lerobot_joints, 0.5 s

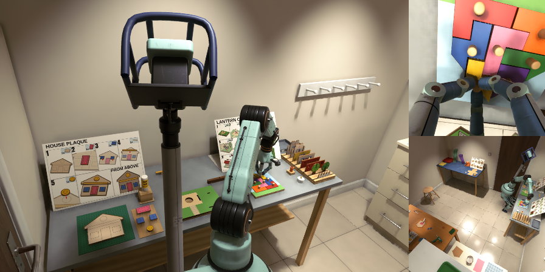R joints 43 32 88 11 52 -128, 388 -372 40, 1 1 -100, 19 98 1, 7, tips 0 -11 146, 9 6 146, -11 6 146. Torso joints 155. Base. Camera -640 329 893, 83 -29 -47, -30 -95 6
{"j1.pos": 42.9, "j2.pos": 32.4, "j3.pos": 88.3, "j4.pos": 10.7, "j5.pos": 51.6, "j6.pos": -127.9, "grip.pos": 5, "thumb_x.pos": 0.0, "thumb_y.pos": -11.1, "thumb_z.pos": 145.9, "index_x.pos": 9.5, "index_y.pos": 5.7, "index_z.pos": 145.8, "middle_x.pos": -11.3, "middle_y.pos": 6.4, "middle_z.pos": 145.8, "t1.pos": 155.0, "forward.pos": 0.0, "left.pos": 0.0, "turn_left.pos": 0.0}

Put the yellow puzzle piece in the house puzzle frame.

{"j1.pos": 42.8, "j2.pos": 33.1, "j3.pos": 88.3, "j4.pos": 10.8, "j5.pos": 50.9, "j6.pos": -128.0, "grip.pos": 0, "thumb_x.pos": 0.0, "thumb_y.pos": -8.1, "thumb_z.pos": 144.8, "index_x.pos": 4.6, "index_y.pos": 4.0, "index_z.pos": 143.9, "middle_x.pos": -6.4, "middle_y.pos": 3.5, "middle_z.pos": 143.0, "t1.pos": 155.0, "forward.pos": 0.0, "left.pos": 0.0, "turn_left.pos": 0.0}
